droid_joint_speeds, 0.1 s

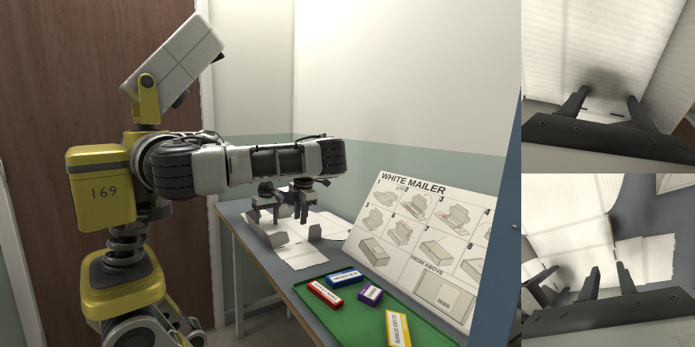R joints 92 20 -104 79 -84 72 -112, 503 -54 95, 2 10 -99, -17 -98 -11, 30. L joints 90 25 -116 83 93 -64 -42, 482 126 15, 0 0 -100, -99 17 0, 72. Torso joints 404. Base. Camera -81 -677 455, 54 81 -23, 83 -56 -1

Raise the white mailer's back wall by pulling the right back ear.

[-0.09, -0.41, -0.03, -1.07, 0.04, 0.26, -0.64, 0.73, 0.01, 0.00, 0.00, 0.01, -0.01, 0.00, 0.01, 0.35, 0.000, 0.000, 0.000, 0.00]
